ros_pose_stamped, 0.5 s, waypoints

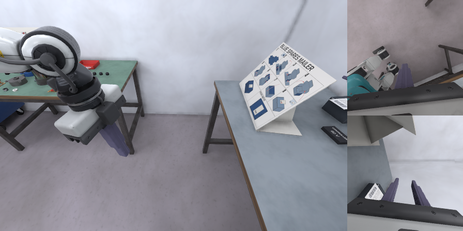R 690 -706 1038, 91 -37 -20, 12 -22 97, 45. L 379 133 962, 0 -17 -99, 94 -34 6, 0. Base. Head 0 42. Camera 153 0 1291, 74 0 -67, 0 -100 0
right_pose: {position: {x: 0.6904, y: -0.7060, z: 1.0385}, orientation: {x: 0.676, y: 0.379, z: 0.392, w: 0.495}}
right_gripper: {position: 0.0452}
left_pose: {position: {x: 0.3790, y: 0.1333, z: 0.9617}, orientation: {x: 0.817, y: 0.571, z: -0.047, w: 0.070}}
left_gripper: {position: 0.0000}
base: {forward: 0.0000, left: 0.0000, turn_left: 0.000}
head: {pan: -0.002, tilt: 0.733}

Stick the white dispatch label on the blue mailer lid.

right_pose: {position: {x: 0.6780, y: -0.7281, z: 0.8965}, orientation: {x: 0.739, y: 0.280, z: 0.396, w: 0.468}}
left_pose: {position: {x: 0.3790, y: 0.1331, z: 0.9616}, orientation: {x: 0.817, y: 0.570, z: -0.048, w: 0.070}}
base: {forward: -0.0001, left: 0.0000, turn_left: 0.000}
